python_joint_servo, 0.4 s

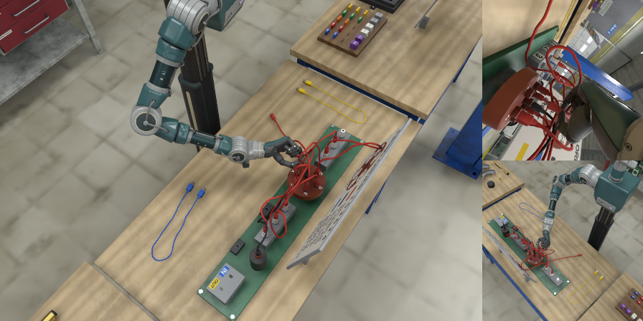R joints -15 47 -25 98 24 20 -76, 482 -223 960, 98 -14 -11, 14 99 -1, 0, tips 18 36 106, 19 53 107, 7 45 63, -10 43 56, -22 41 51. Torso joints 887. Base. Camera 720 -949 2181, -29 44 -85, 87 49 -5
arm.servo_j([-0.256, 0.816, -0.432, 1.712, 0.424, 0.347, -1.326])
arm.gripper.move(0.000)
arm.move_thumb(0.018, 0.036, 0.106)
arm.move_index(0.019, 0.053, 0.107)
arm.move_middle(0.007, 0.045, 0.063)
arm.move_ring(-0.010, 0.043, 0.056)
arm.move_little(-0.022, 0.041, 0.051)
torso.move(0.887)
base.move(0.000, 0.000, 0.000)

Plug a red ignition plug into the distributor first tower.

arm.servo_j([-0.234, 0.798, -0.466, 1.648, 0.437, 0.422, -1.311])
arm.move_thumb(0.021, 0.054, 0.095)
arm.move_index(0.023, 0.037, 0.096)
arm.move_little(-0.021, 0.041, 0.052)
